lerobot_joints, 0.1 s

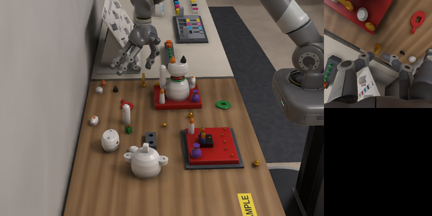R joints 27 36 12 82 -26 72 -66, 661 -198 99, 4 2 -100, 85 52 5, 23, tips 0 -24 176, 30 125 157, 0 22 178, -30 125 157. Torso joints 644. Base. Camera 647 1365 904, -3 -84 -54, -100 4 0
{"j1.pos": 27.3, "j2.pos": 36.2, "j3.pos": 12.1, "j4.pos": 81.6, "j5.pos": -25.8, "j6.pos": 72.1, "j7.pos": -66.4, "grip.pos": 15, "thumb_x.pos": 0.0, "thumb_y.pos": -24.2, "thumb_z.pos": 176.1, "index_x.pos": 30.3, "index_y.pos": 124.9, "index_z.pos": 156.6, "middle_x.pos": 0.0, "middle_y.pos": 21.6, "middle_z.pos": 177.7, "ring_x.pos": -30.3, "ring_y.pos": 124.9, "ring_z.pos": 156.9, "t1.pos": 643.7, "forward.pos": 0.0, "left.pos": 0.0, "turn_left.pos": 0.0}

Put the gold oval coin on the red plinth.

{"j1.pos": 26.0, "j2.pos": 36.1, "j3.pos": 10.3, "j4.pos": 82.1, "j5.pos": -24.6, "j6.pos": 71.1, "j7.pos": -59.1, "grip.pos": 15, "thumb_x.pos": 0.0, "thumb_y.pos": -24.1, "thumb_z.pos": 176.1, "index_x.pos": 30.3, "index_y.pos": 125.3, "index_z.pos": 156.1, "middle_x.pos": 0.0, "middle_y.pos": 21.7, "middle_z.pos": 177.7, "ring_x.pos": -30.3, "ring_y.pos": 124.8, "ring_z.pos": 157.0, "t1.pos": 643.7, "forward.pos": 0.0, "left.pos": 0.0, "turn_left.pos": 0.0}
